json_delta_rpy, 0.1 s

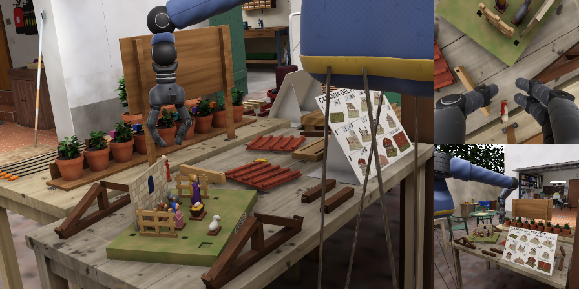R 855 -51 177, -1 7 -100, 45 89 6, 28, tips 0 -26 177, 15 25 178, -15 25 178. Base. Camera -355 817 554, 73 -64 -26, -67 -73 -9

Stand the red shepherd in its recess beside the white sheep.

{"arm": {"position": {"x": 22.4, "y": -10.1, "z": -6.1}, "rotation": {"roll": -0.5, "pitch": -0.2, "yaw": 1.6}}}
